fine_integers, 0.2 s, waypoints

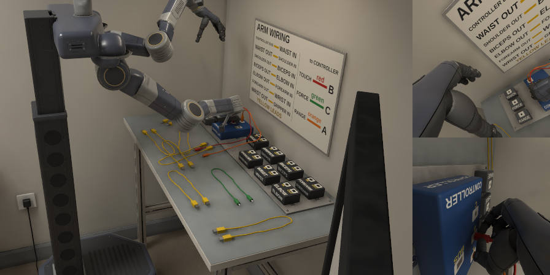R 671 73 857, 70 32 -64, -42 91 -2, 1, tips 15 35 106, 19 56 110, 7 45 63, -11 43 55, -22 42 50. L 575 161 1214, 0 0 -100, -100 0 0, 96, tips 15 12 123, 21 -106 124, 4 -106 125, -13 -107 122, -28 -104 102. Base. Camera -150 -1559 1637, 35 83 -43, 93 -37 3
67066,7333,85655,-5008,22151,2142,87,1496,3461,10641,1884,5605,10996,664,4491,6286,-1055,4312,5526,-2199,4231,5022,57539,16080,121384,22205,-22205,-32,9600,1507,1198,12309,2107,-10565,12424,400,-10619,12530,-1251,-10691,12154,-2811,-10437,10222,0,0,0

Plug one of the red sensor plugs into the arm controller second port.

66943,7231,85451,-5023,22175,2133,30,1996,5261,9540,2384,3605,9396,665,4489,6295,-1077,4332,5506,-2219,4223,5000,57511,16051,121376,22216,-22216,-41,9600,1507,1198,12309,2107,-10565,12424,400,-10619,12530,-1251,-10691,12154,-2811,-10437,10222,-1,0,-1
